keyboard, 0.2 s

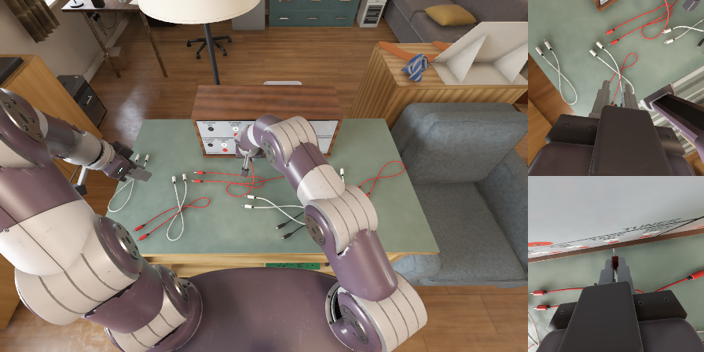R -49 727 579, -1 91 41, 100 0 2, 11. L -337 540 373, 24 93 28, 76 0 -65, 24. Base. Head 0 55. Camera 780, 0 83 56, 100 0 0

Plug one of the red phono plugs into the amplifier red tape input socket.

R> d2 w6 x10
